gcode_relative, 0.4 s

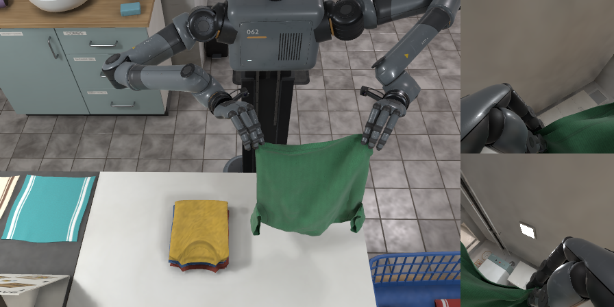R 561 -66 460, 78 46 -42, 36 22 91, 0, tips 14 38 124, 24 50 125, 6 50 126, -13 48 121. L 568 194 465, 78 -45 -42, -36 21 -91, 0, tips 15 -38 124, 24 -48 124, 6 -49 125, -13 -48 121. Base. Camera 1223 -101 1284, -60 -3 -80, -1 100 -3

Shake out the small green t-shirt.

T1 G91 G1 X0.2 Y0.6 Z30.2 A0.1 B-0.2 C0.0 S0.1
T2 G91 G1 X-0.8 Y2.2 Z30.4 A-0.1 B-0.3 C-0.3 S0.0
